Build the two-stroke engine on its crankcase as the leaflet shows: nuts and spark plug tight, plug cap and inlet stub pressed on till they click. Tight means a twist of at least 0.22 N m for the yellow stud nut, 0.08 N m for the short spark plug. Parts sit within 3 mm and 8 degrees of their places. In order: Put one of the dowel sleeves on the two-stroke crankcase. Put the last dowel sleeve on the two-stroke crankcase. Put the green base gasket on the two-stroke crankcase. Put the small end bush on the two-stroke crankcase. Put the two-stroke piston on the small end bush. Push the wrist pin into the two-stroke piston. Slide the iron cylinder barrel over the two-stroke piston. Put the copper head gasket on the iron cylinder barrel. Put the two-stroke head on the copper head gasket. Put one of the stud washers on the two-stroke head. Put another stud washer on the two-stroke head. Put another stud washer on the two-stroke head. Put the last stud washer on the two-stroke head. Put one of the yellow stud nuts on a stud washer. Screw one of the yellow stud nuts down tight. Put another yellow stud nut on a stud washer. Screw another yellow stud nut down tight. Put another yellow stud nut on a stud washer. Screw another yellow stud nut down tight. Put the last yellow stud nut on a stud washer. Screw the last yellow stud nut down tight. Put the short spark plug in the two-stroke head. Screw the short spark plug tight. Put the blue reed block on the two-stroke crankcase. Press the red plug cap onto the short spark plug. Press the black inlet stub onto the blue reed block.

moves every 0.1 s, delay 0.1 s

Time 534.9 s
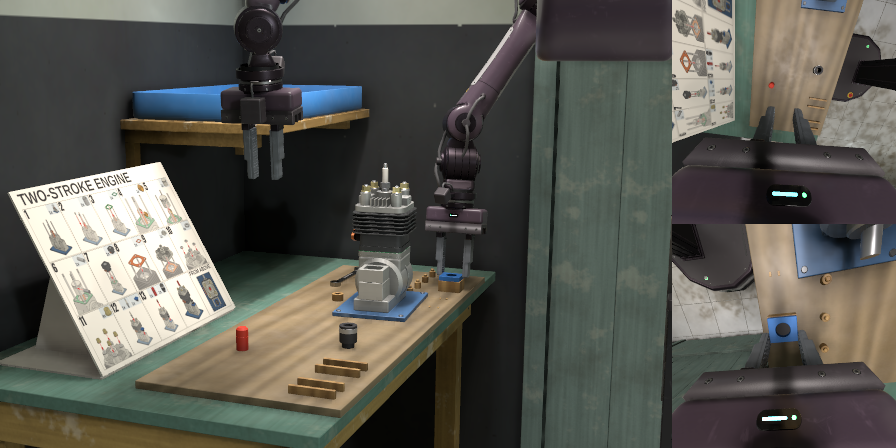C509 R556604727495599487407500537039e601471737 L473543623503599510596500471026e496442552

R500483499
R500481498500499500500
R500476496500495500500
R500470493500489500500
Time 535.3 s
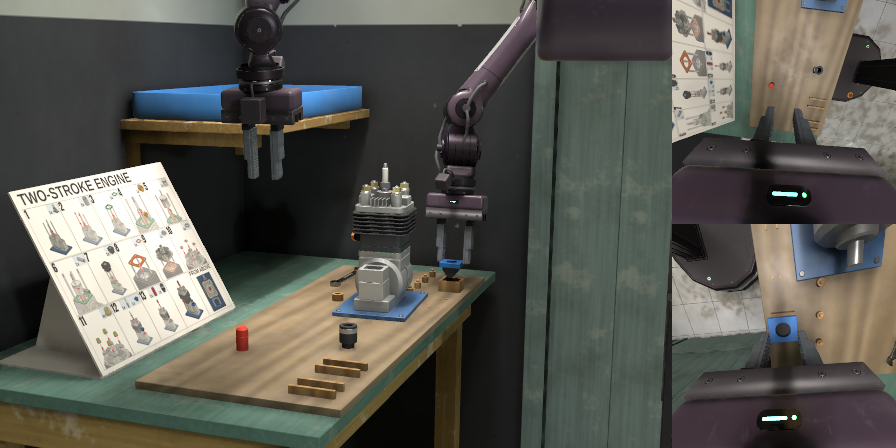C509 R556596727495599487406500535039e605467738 L473543623503599510596500471026e496442552

R499468487500478500500
R498469482500469500500
R497470480500465500500
R497471479500465500500
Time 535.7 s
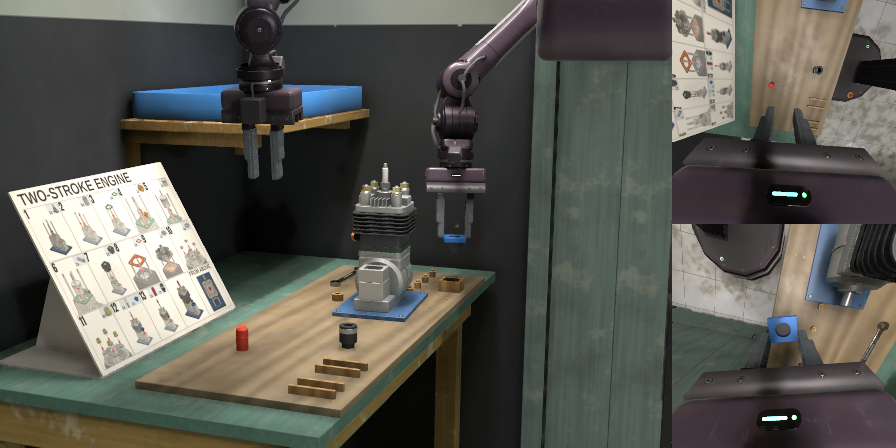C509 R555583721499599486400499498039e609462738 L473543623503599510596500471026e496442552

R497473478500465499500
R496477477500464499500
R495482475500464500500
R494486473500465500500
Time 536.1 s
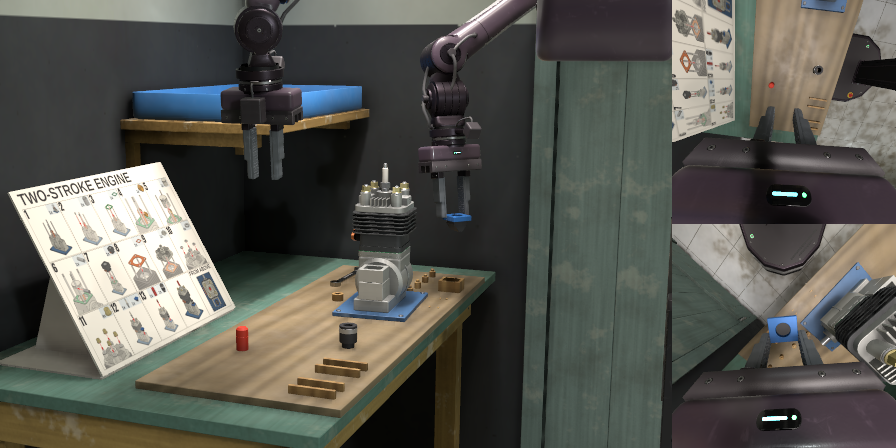C509 R553572711507599488416500445039e606459739 L473543623503599510596500471026e496442552

R492490472500465500500
R491494470500465500500
R490498469500465500500e459500491
R489501468500465500500e456500488
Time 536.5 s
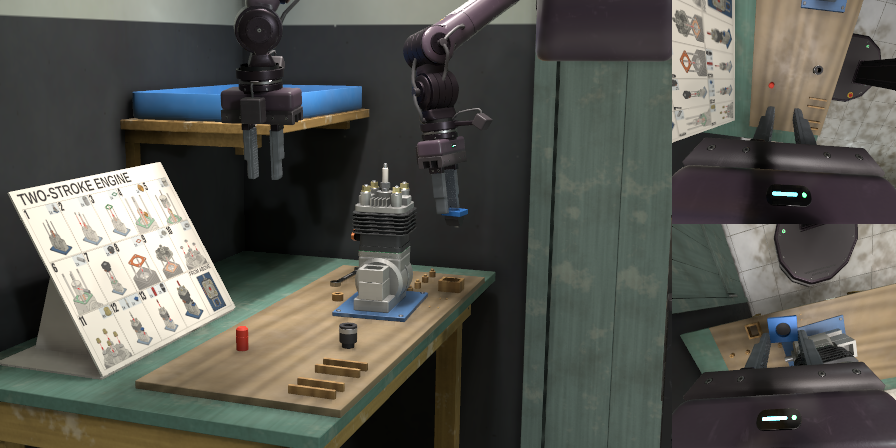C509 R550568699512599494457500410039e595458737 L473543623503599510596500471026e496442552

R488502467500465500500e456502485
R489503467500465500500e457502482
R489503467500465500500
R488503467500465500500
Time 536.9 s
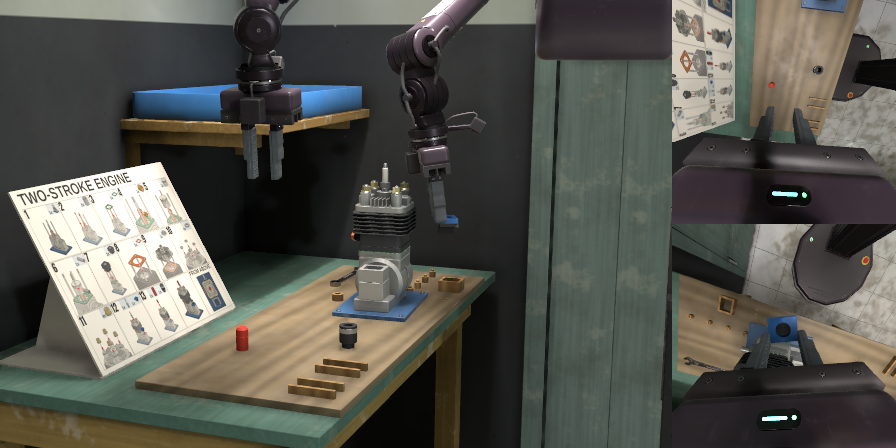C509 R545570687514599500504500400039e576459731 L473543623503599510596500471026e496442552

R487503468500465500500
R486503470499464501500
R484506477499465501500
R482509485500467500500
